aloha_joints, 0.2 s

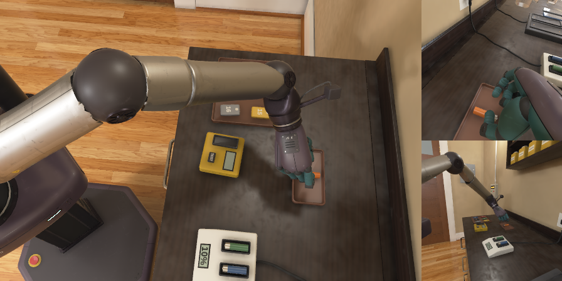R joints -67 64 11 59 119 -68 -25, 402 583 53, 32 34 -89, 72 -69 0, 13, tips 17 27 106, 17 67 108, 6 43 74, -10 41 66, -22 39 60. Torso joints 729. Camera 493 221 849, -33 26 -91, 63 78 -1
[-1.165, 1.114, 0.199, 1.035, 2.069, -1.184, -0.434, 0.14, 0.017, 0.027, 0.106, 0.017, 0.067, 0.108, 0.006, 0.043, 0.074, -0.010, 0.041, 0.066, -0.022, 0.039, 0.060, 0.729]

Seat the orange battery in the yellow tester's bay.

[-1.178, 1.177, 0.200, 0.966, 2.064, -1.190, -0.436, 0.14, 0.017, 0.027, 0.106, 0.017, 0.066, 0.108, 0.006, 0.043, 0.074, -0.010, 0.041, 0.065, -0.021, 0.039, 0.059, 0.729]
